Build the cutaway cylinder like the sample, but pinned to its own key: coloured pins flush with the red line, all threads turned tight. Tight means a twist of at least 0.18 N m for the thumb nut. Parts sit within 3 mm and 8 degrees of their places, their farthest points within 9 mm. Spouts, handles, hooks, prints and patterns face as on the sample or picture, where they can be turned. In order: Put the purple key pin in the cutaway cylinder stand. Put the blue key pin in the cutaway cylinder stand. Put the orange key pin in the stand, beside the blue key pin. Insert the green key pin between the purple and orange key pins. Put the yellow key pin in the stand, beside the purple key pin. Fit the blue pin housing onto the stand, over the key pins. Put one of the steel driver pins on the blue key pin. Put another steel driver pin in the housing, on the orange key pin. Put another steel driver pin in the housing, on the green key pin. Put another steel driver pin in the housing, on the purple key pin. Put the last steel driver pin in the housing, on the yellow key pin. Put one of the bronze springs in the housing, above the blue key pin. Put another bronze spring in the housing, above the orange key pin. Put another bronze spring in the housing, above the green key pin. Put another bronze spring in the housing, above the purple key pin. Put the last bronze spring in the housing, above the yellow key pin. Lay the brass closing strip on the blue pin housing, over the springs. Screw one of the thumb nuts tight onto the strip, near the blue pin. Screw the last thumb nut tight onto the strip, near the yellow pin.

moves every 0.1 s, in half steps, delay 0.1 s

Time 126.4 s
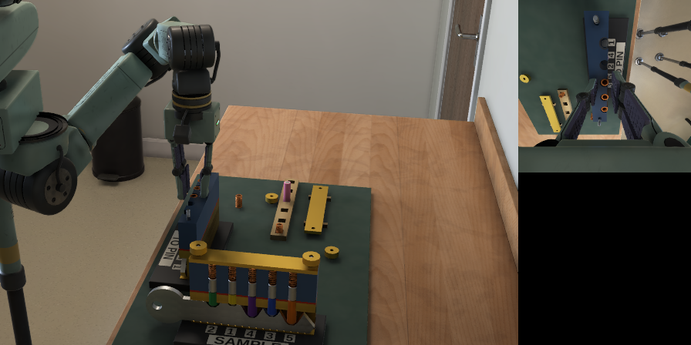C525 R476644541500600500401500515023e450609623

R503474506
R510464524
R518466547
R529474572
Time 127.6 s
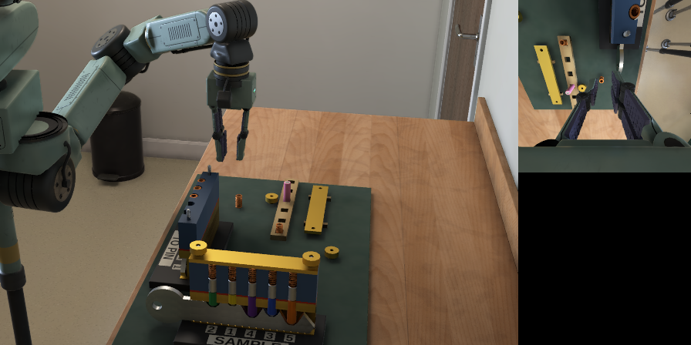C525 R491643577499600499401500515023e430616637

R511586526
R507570513
R503548509
R500528506
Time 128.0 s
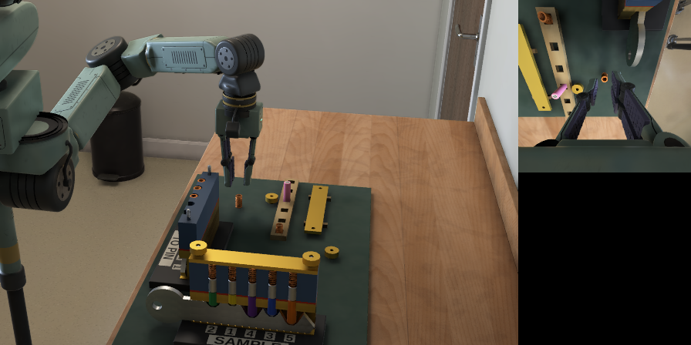C525 R494661586499600500401499515023e427624641

R501516504
R501506501
hold
hold
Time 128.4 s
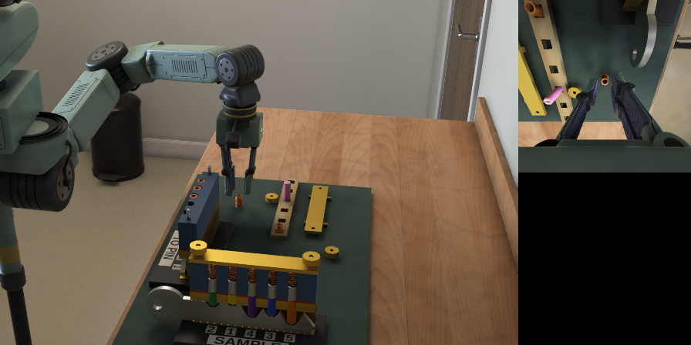C525 R495666587500600500401500515023e426626642

R500506503
R501514504
R500520503
R500520500
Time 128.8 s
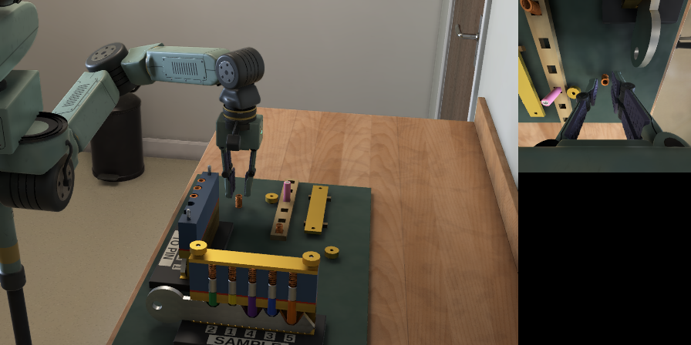C525 R495668587500600500401500515023e426627642

R500516500
R500510500
R500506500
R500502500
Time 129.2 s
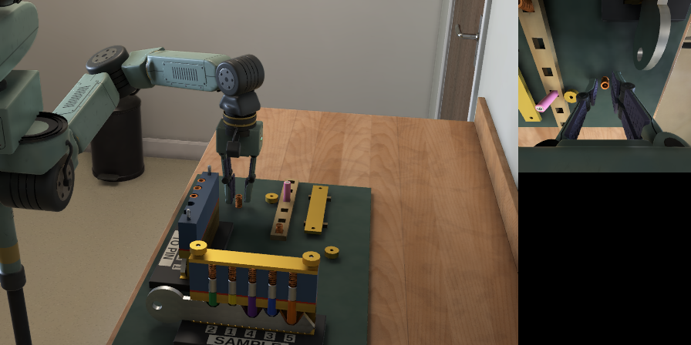C525 R495671587500600500401500515023e426628643

hold
R500500500500500500486
hold
hold
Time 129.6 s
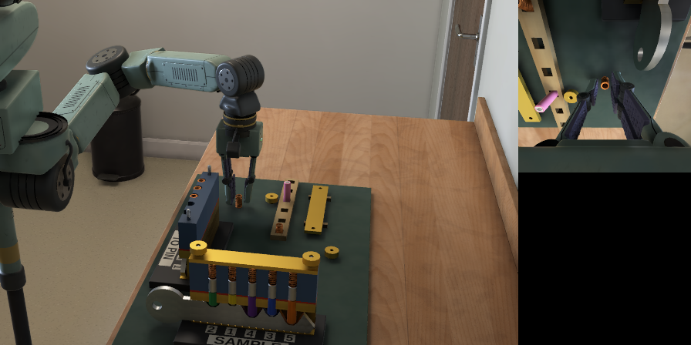C525 R495671587500600500401500515019e426628643

hold
R500500500500500500495
hold
R500498500
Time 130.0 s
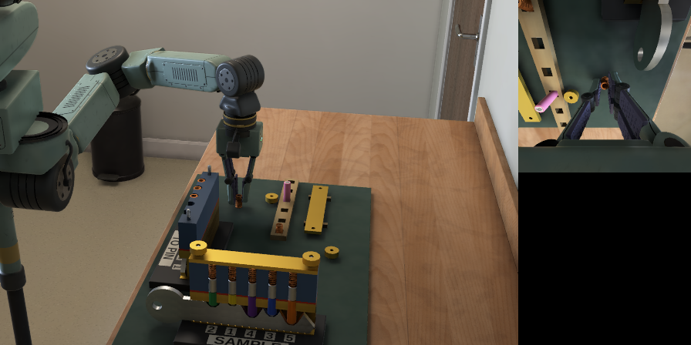C525 R495671587500600500401500515011e426628643

R500486500500500500504
R500472497
R501452487
R502436476
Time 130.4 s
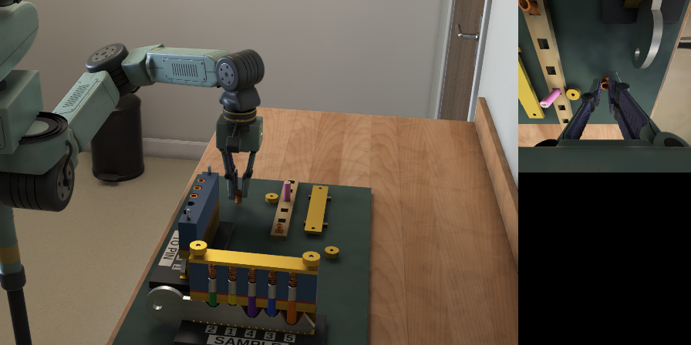C525 R495668587500600500401500515011e426627642

R503428455
R503426435
R499432419
R493438414
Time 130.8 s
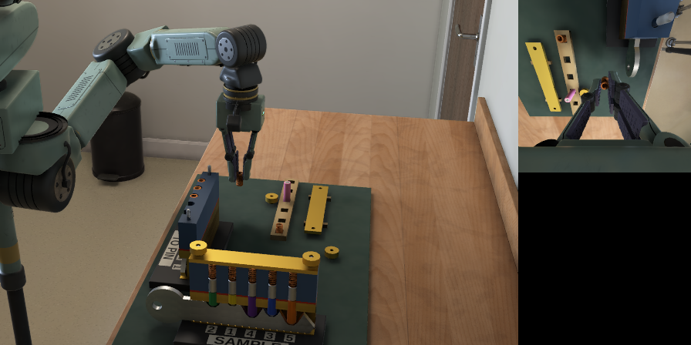C525 R495652576500600500401500515011e432618638

R484446412e531446458
R478452409
R468458408e537468461
R461462409e547484462
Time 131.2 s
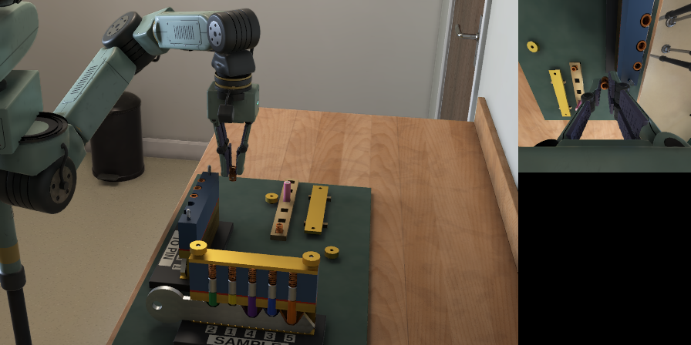C525 R491641557500600501401500515011e439606628

R452470415e541486465
R445478419e544492465
R445488430e536496471
R452500446e533504476
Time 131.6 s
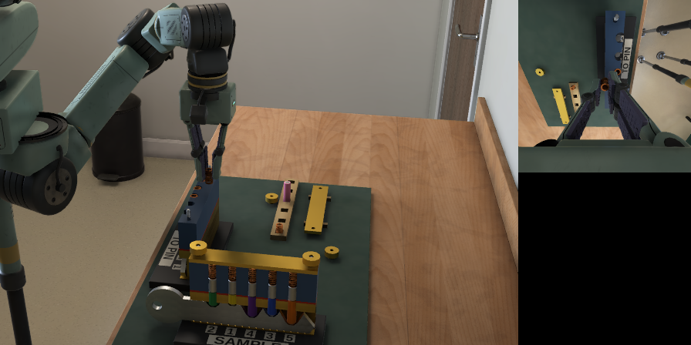C525 R481635540500600501401500515011e448603620

R466512466e530514487
R482518481e527520496
R493518493e516516502
R499512499e506510503
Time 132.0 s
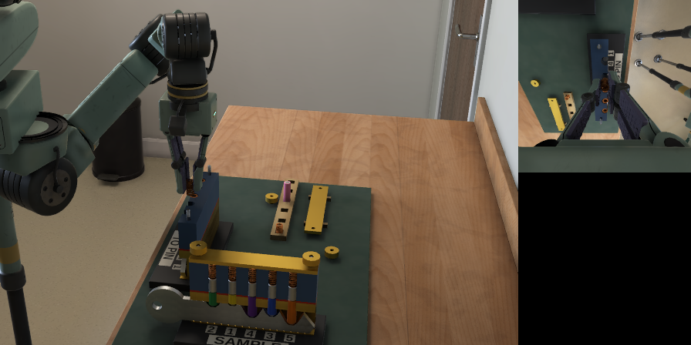C525 R475638533500600500401500515011e455605617

R500506500
hold
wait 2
R501500499
R500504497
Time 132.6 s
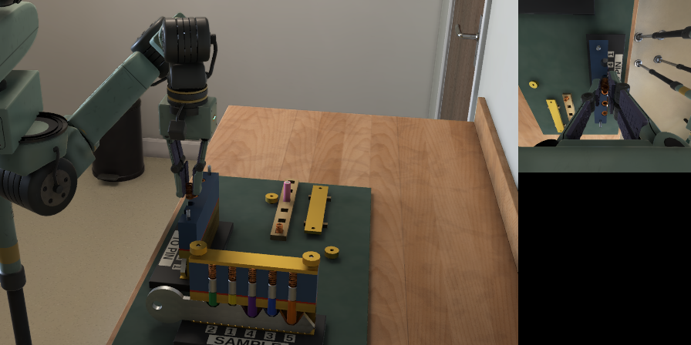C525 R475639533500600500401500515011e456606617

R500506497
R499510499
R500510500
R500510500
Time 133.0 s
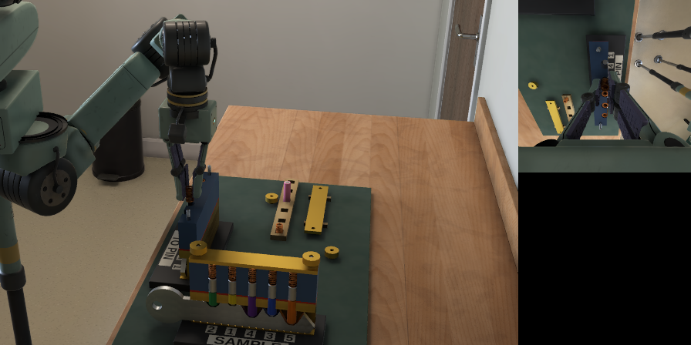C525 R475640533500600500401500515011e456606617

R500510500
R500510500
R500510500
R500500500
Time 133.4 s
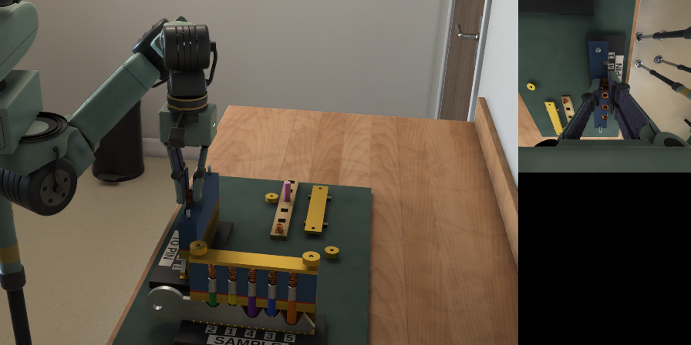C525 R475642533500600500401500515011e456607617

hold
hold
hold
hold
hold
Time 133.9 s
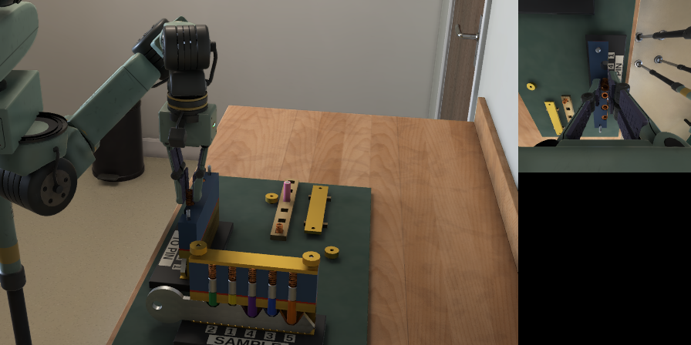C525 R475642533500600500401500515011e456607617

hold
hold
R500502500
R500504500
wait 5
R499502499
R499502501
R500502503
R503504503
R503502500
hold
